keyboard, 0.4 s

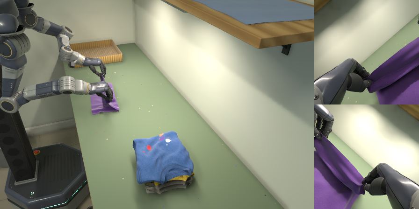R -246 699 1100, 36 90 24, 74 -43 52, 0, tips 12 41 125, 21 52 126, 4 47 125, -13 47 122, -28 49 110. L -313 695 1337, 42 90 7, -89 43 -16, 0, tips 15 -39 125, 22 -50 126, 4 -48 126, -12 -47 121, -28 -49 109. Base. Camera 1563, 1 56 83, 100 -1 0

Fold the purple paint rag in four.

R> a23 f23 s5 i1 l2 L> a24 f24 s5 l2
